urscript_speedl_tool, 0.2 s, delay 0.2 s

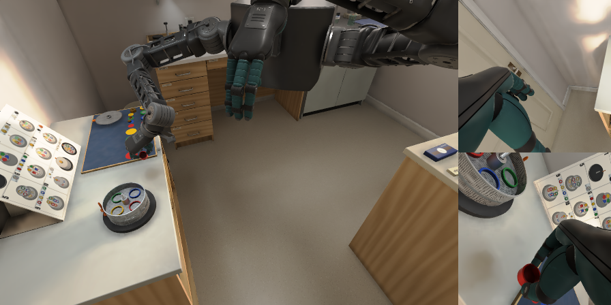R -360 586 659, -20 88 43, -85 7 -52, 15, tips 15 25 124, 16 66 125, 6 44 65, -10 41 57. L 23 199 378, 0 100 0, 42 0 91, 96, tips 15 12 123, 21 -106 124, 4 -106 125, -13 -107 122. Base. Camera 1537, -3 67 75, 100 4 0

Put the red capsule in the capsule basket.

speedl(in_tool([0.125, 0.100, -0.098, -0.23, 0.33, -0.53]), a=5) # right
rq_move(254) # right
set_thumb([0.000, 0.000, 0.000]) # right
set_index([0.000, 0.000, 0.000]) # right
set_middle([0.000, 0.005, -0.002]) # right
set_ring([0.000, 0.006, -0.005]) # right
speedl(in_tool([0.000, 0.000, 0.000, 0.00, 0.00, 0.00]), a=5) # left
rq_move(0) # left
set_thumb([0.000, 0.000, 0.000]) # left
set_index([0.000, 0.000, 0.000]) # left
set_middle([0.000, 0.000, 0.000]) # left
set_ring([0.000, 0.000, 0.000]) # left
set_base([0.000, 0.000, 0.00])
